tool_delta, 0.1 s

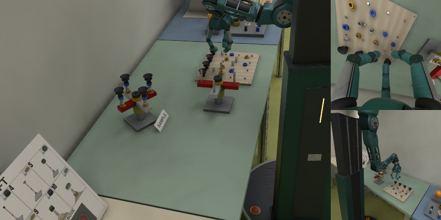R 148 742 1417, 0 100 -1, -48 -1 -87, 33, tips 0 -25 152, 21 12 152, -22 12 152. Base. Camera 877, -7 59 81, 99 12 0

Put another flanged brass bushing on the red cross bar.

R488471539500499528499t500500500i500500500m500500500
